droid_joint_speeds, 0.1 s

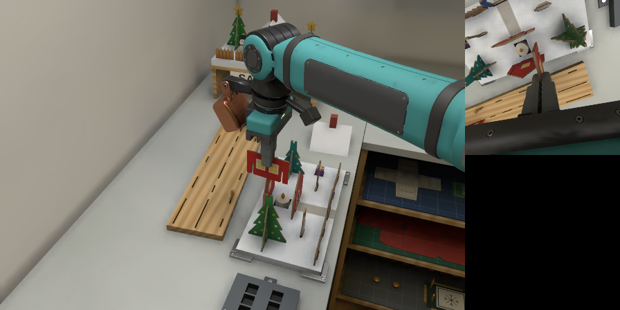R joints 5 -21 116 0 85 -28, 444 -33 984, 0 1 -100, -39 92 0, 2. Camera -29 444 1497, 62 -51 -60, -64 -77 -1

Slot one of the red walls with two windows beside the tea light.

[0.12, -0.04, 0.11, -0.02, -0.04, -0.27, 1.00]
